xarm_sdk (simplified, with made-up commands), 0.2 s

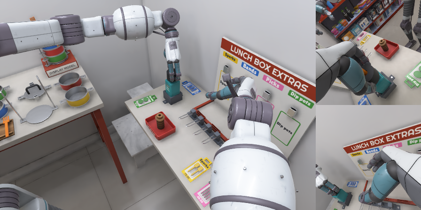R 737 82 1084, -11 81 -57, 99 14 0, 84, tips 21 6 153, 30 110 155, 6 110 155. L 698 416 950, 0 0 -100, 21 98 0, 53, tips 21 -20 153, 30 -94 155, 5 -94 155. Base. Camera 348 -366 1576, 23 68 -70, 92 -38 -7
right.set_servo_cartesian([736.9, 81.9, 1084.3, -179.6, -55.2, 97.5])
right.set_gripper_position(597)
right.move_thumb(21.3, 6.2, 153.1)
right.move_index(30.1, 110.4, 154.8)
right.move_middle(5.6, 109.8, 154.7)
left.set_servo_cartesian([698.4, 416.1, 950.3, 179.9, 0.1, 168.1])
left.set_gripper_position(382)
left.move_thumb(20.9, -20.0, 153.4)
left.move_index(30.4, -94.1, 154.7)
left.move_middle(5.4, -93.7, 154.9)
base.move(0.0, 0.0, 0.0)

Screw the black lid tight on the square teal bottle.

right.set_servo_cartesian([736.9, 81.7, 1084.1, -179.6, -55.2, 97.5])
right.move_thumb(21.4, 5.8, 153.1)
right.move_index(30.1, 110.6, 154.8)
right.move_middle(5.7, 110.0, 154.8)
left.set_servo_cartesian([697.4, 416.1, 950.2, 179.9, 0.1, 173.1])
left.set_gripper_position(387)
left.move_thumb(20.9, -19.0, 153.4)
left.move_index(30.4, -95.1, 154.7)
left.move_middle(5.4, -94.7, 154.9)
base.move(0.1, -0.1, 0.0)
